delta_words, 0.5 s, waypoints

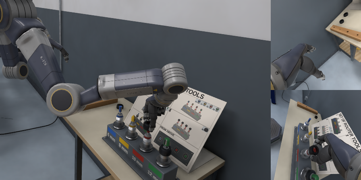R 90 355 644, 0 100 0, -13 0 99, 34, tips 15 21 124, 24 71 125, 6 70 126, -11 43 56, -22 42 51. L -455 310 1252, 0 100 0, -89 0 -45, 96, tips 15 12 123, 21 -106 124, 4 -106 125, -13 -107 122, -28 -104 102. Base. Camera 529, 4 34 94, 99 -11 0

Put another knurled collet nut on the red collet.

R left 1 down 37 away 1 close 15t501517496i499491498m500492497r501499500l501498501 L left 1 away 1 tipaway 0 B500500500
